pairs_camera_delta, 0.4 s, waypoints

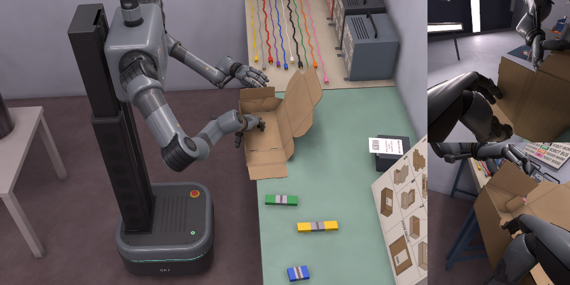R 133 -32 1992, 10 61 78, 62 -66 44, 96, tips 18 -16 121, 29 103 125, 6 109 123, -18 102 121. L 191 -220 2048, 78 61 -12, 3 16 99, 51, tips 17 -13 123, 27 -80 124, 6 -81 125, -16 -81 121. Base. Camera 2181, -7 -72 -69

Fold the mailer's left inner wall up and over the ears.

R: position x=+1 y=+11 z=+6 rotation rx=-1.7 ry=-1.5 rz=+2.3 thumb thumb_x=+0 thumb_y=+1 thumb_z=+0 index index_x=+0 index_y=+1 index_z=-1 middle middle_x=+0 middle_y=-3 middle_z=+2 ring ring_x=+0 ring_y=+0 ring_z=+0 | L: position x=+4 y=+34 z=-13 rotation rx=+4.9 ry=-0.8 rz=+0.6 grip=+11 thumb thumb_x=+0 thumb_y=+5 thumb_z=+0 index index_x=+1 index_y=-8 index_z=+0 middle middle_x=+0 middle_y=-4 middle_z=+0 ring ring_x=+0 ring_y=-4 ring_z=+0 | base forward=+0 left=+0 turn_left=+0.0
